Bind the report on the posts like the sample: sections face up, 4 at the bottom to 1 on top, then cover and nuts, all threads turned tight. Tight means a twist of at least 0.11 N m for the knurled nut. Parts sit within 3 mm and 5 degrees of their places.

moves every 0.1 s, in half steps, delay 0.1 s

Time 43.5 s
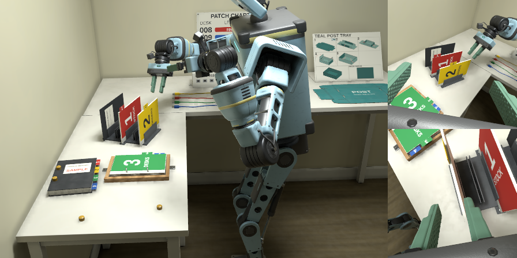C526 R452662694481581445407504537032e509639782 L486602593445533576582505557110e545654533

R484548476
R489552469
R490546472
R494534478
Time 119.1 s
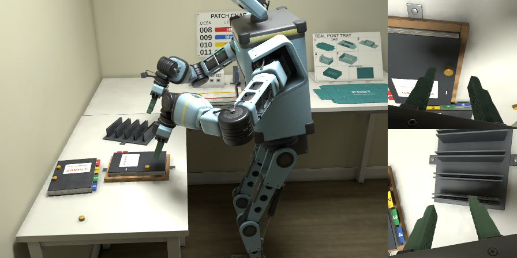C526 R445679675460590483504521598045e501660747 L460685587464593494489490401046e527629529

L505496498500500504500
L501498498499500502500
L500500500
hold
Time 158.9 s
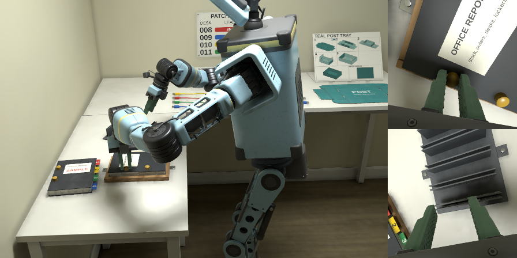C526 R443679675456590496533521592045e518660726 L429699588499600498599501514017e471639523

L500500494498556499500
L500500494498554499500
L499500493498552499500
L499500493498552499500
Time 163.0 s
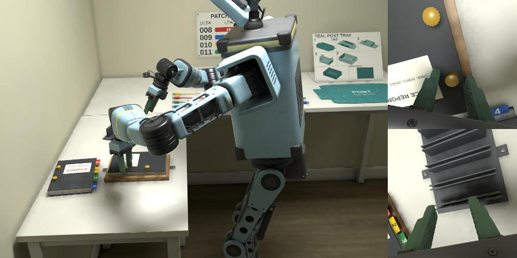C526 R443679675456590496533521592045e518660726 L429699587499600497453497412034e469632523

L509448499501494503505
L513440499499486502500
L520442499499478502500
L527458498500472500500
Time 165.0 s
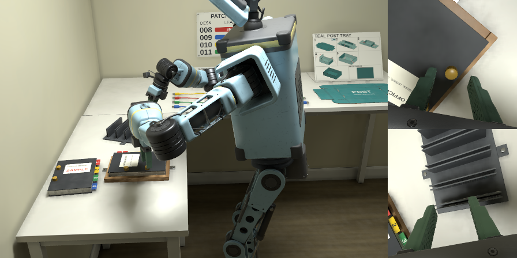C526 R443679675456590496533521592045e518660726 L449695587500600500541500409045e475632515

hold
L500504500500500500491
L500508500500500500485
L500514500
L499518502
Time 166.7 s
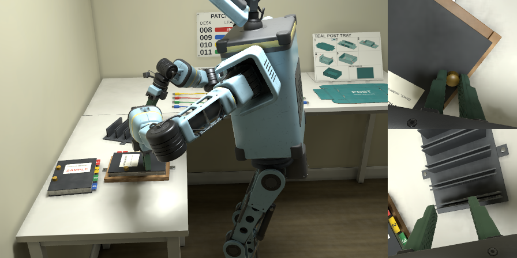C526 R443679675456590496533521592045e518660726 L449699588500600500529500404017e475633515

L502500501501602503500
L500500500500564500500
L500500500500524500516
hold
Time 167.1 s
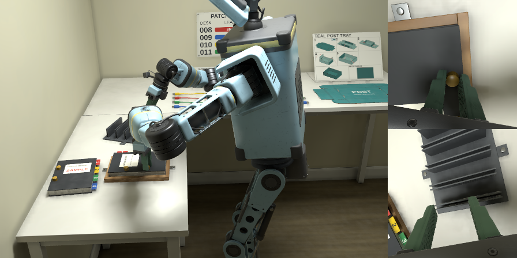C526 R443679675456590496533521592045e518660726 L449699587500600500465500406018e474632515

hold
hold
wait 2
L500492500
L501484498500500500504
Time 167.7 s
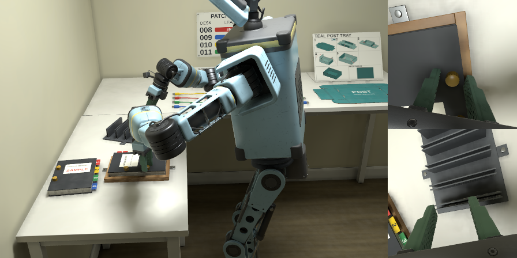C526 R443679675456590496533521592045e518660726 L449699588500600500463500407034e474632515

L499470493
L497458486501500503505
L495442474500500506500
L493432465499500508503
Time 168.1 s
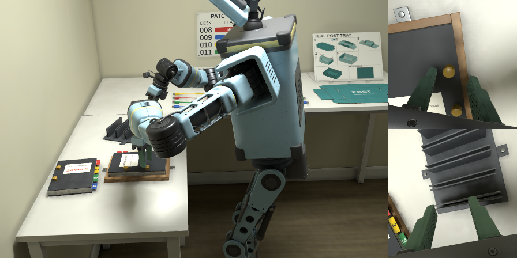C526 R443679675456590496533521592045e518660726 L448692585498600500463500407043e475629513

L492424456500500511500
L490422451498500514500
L489420448498500514500
L488424450498500514500
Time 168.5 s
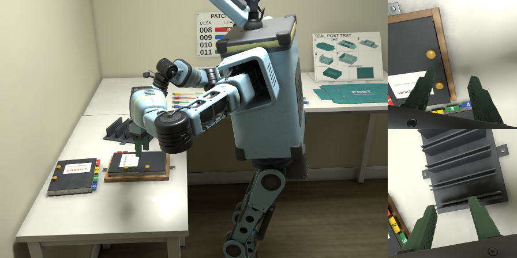C526 R443679675456590496533521592045e518660726 L447675576489599500464496407046e481621505

L490434455499500513500
L491446464500500511500
L495462474499500508500
L496476483
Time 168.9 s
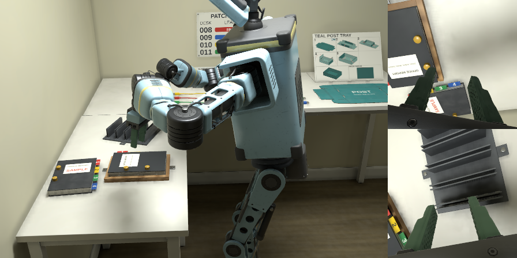C526 R443679675456590496533521592045e518661726 L445662567480598500464492407046e489615498

L497488492499500502500
hold
hold
hold
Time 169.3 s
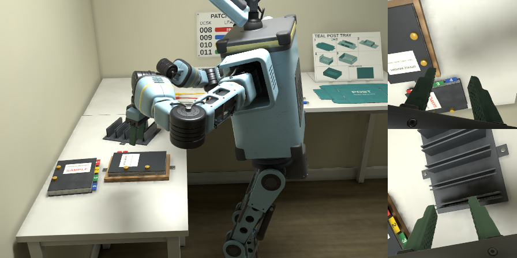C526 R443679675456590496533521592045e518661726 L444659565479598499464491407046e491614497

hold
hold
hold
hold
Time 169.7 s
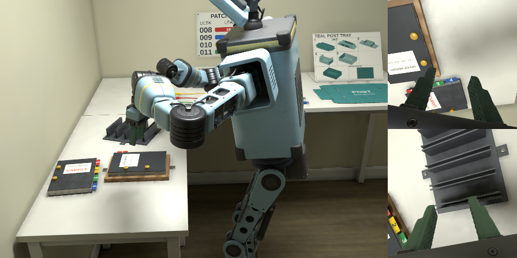C526 R443679675456590496533521592045e518660726 L444659565479598499464491407046e491614497

hold
hold
hold
hold
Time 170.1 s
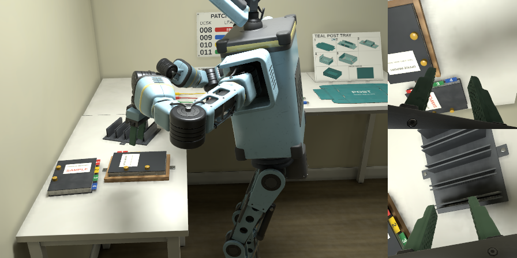C526 R443679675456590496533521592045e518660726 L444659565479598499464491407046e491614497

done
